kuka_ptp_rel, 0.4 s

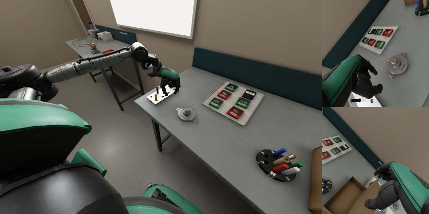R joints 124 77 -67 106 -89 103 -151, 419 -356 1252, 0 0 -100, 100 -1 0, 70, tips 15 4 125, 21 89 126, 4 89 125, -12 90 122, -27 88 109. L joints 81 79 -71 118 91 -56 -5, 476 242 971, 1 -1 -100, -74 67 -2, 15, tips 15 -25 125, 15 -68 125, 6 -43 74, -10 -40 66, -21 -39 60. Torso joints 240. Base. Head 33 40. Camera 127 46 1292, 55 42 -72, 54 -84 -7

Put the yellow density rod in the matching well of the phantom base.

R: GRIP(70.3)
L: PTP_REL {A1 -3.21, A2 6.94, A3 1.20, A4 -7.47, A5 7.67, A6 1.47, A7 -12.14}
